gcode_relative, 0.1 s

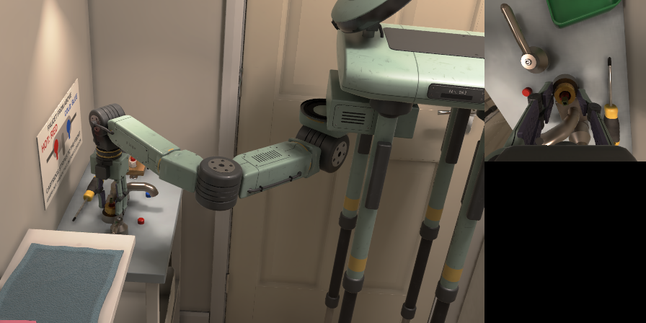R 759 84 47, 0 0 -100, 98 -21 0, 43. Camera 331 1394 954, 6 -87 -49, -99 -10 6

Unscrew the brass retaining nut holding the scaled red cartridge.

G91 G1 X0.0 Y0.0 Z0.0 A-0.4 B0.3 C-10.9 S42.8
